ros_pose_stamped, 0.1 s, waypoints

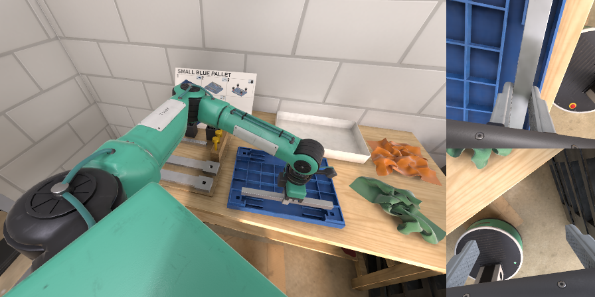R 549 -373 1044, 0 0 -100, 0 -100 0, 110. L 476 72 880, -1 0 -100, -88 -47 1, 20. Base. Head 39 46. Camera 112 49 1425, 54 44 -72, 63 -78 0
right_pose: {position: {x: 0.5493, y: -0.3728, z: 1.0443}, orientation: {x: 1.000, y: 0.000, z: 0.000, w: 0.000}}
right_gripper: {position: 0.1100}
left_pose: {position: {x: 0.4764, y: 0.0715, z: 0.8804}, orientation: {x: 0.858, y: -0.514, z: -0.004, w: 0.001}}
left_gripper: {position: 0.0195}
base: {forward: 0.0000, left: 0.0000, turn_left: 0.000}
head: {pan: 0.681, tilt: 0.800}

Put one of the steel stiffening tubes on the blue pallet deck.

right_pose: {position: {x: 0.5490, y: -0.3718, z: 1.0447}, orientation: {x: 1.000, y: 0.000, z: -0.001, w: 0.000}}
left_pose: {position: {x: 0.4769, y: 0.0628, z: 0.8704}, orientation: {x: 0.857, y: -0.515, z: -0.002, w: 0.002}}
left_gripper: {position: 0.0004}
base: {forward: 0.0000, left: -0.0001, turn_left: 0.000}
head: {pan: 0.669, tilt: 0.802}
